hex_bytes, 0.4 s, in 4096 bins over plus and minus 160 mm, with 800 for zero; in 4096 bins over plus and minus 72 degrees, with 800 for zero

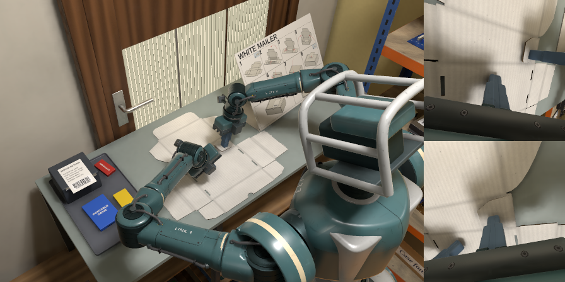R 51 1039 1002, -17 98 -8, 76 18 62, 0. L 6 1043 898, 30 82 48, 74 -52 43, 0. Base. Camera 1059, 0 72 70, 100 -1 0

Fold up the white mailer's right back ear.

6A17E4732800800800FEF80B81B7D6800800800FFF800800800
